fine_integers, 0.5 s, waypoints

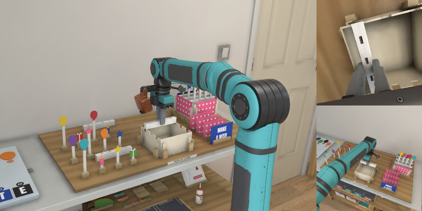R 558 -297 109, 0 0 -100, -92 40 0, 15. Base. Camera -136 785 654, 51 -78 -35, -83 -56 4
55828,-29702,10910,17221,-26256,-34,1517,0,0,0

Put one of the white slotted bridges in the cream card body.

55781,-29627,9749,17107,-26328,-55,1285,11,12,0
